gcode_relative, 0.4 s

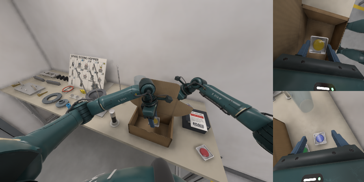R 632 -94 86, 23 58 -78, 93 -37 0, 84. L 420 -7 95, -3 -25 -97, -99 14 0, 56. Base. Head 13 37. Camera 114 19 512, 78 17 -60, 22 -98 0

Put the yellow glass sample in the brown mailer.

T2 G91 G1 X-1.9 Y2.1 Z-67.4 A0.0 B0.0 C0.0 S49.6
